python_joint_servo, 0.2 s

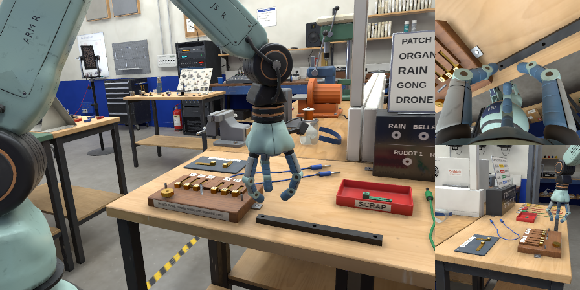R joints 45 15 114 13 43 99, 298 -302 71, 4 0 -100, -89 -45 -4, 39, tips 0 -27 146, 24 14 147, -24 14 146. Torso joints 226. Base. Camera -289 -466 332, 88 41 -25, 41 -91 -6
arm.servo_j([0.792, 0.255, 1.990, 0.224, 0.757, 1.730])
arm.gripper.move(0.039)
arm.move_thumb(0.000, -0.027, 0.146)
arm.move_index(0.024, 0.014, 0.147)
arm.move_middle(-0.024, 0.014, 0.146)
torso.move(0.226)
base.move(0.000, 0.000, 0.000)

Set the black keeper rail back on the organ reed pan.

arm.servo_j([0.876, 0.332, 1.897, 0.231, 0.774, 2.007])
